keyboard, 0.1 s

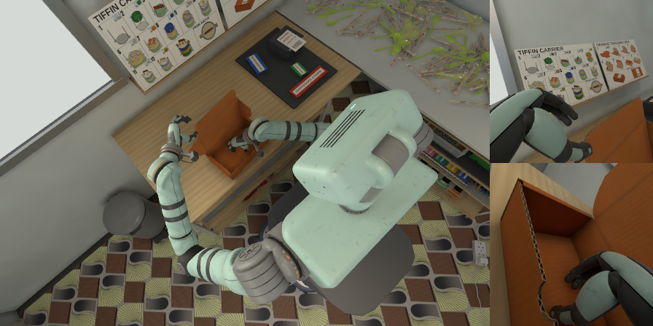R -111 989 430, 0 100 0, -99 0 12, 36, tips 13 15 105, 18 64 106, 3 63 105. L -240 718 400, 40 70 59, 46 40 -79, 36, tips 13 -15 104, 18 -63 105, 4 -64 105. Base. Camera 1764, -8 93 35, 100 9 0

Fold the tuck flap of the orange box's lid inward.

-
